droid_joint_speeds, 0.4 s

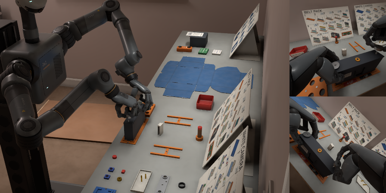R joints 41 60 -45 135 41 -82 61, 510 -103 956, 0 1 -100, 98 22 0, 9, tips 17 28 108, 25 63 109, 6 45 64, -14 42 56. L joints 101 71 -110 117 -125 25 -77, 516 49 918, -1 -50 -86, -100 3 -1, 34, tips 16 -20 123, 26 -70 125, 6 -70 124, -13 -41 58. Torso joints 613. Base. Camera 929 -1412 1789, -23 85 -47, 97 24 -3

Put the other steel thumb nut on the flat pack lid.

[-0.05, -0.02, -0.10, -0.03, -0.14, 0.04, 0.00, 1.00, 0.000, 0.000, 0.000, 0.000, 0.000, 0.000, 0.000, 0.000, 0.000, 0.000, 0.000, 0.000, 0.00, 0.00, 0.00, 0.00, 0.00, 0.00, 0.00, 0.80, 0.000, 0.000, 0.000, 0.000, 0.000, 0.000, 0.000, 0.000, 0.000, 0.000, 0.000, 0.000, 0.000, 0.000, 0.000, 0.000]
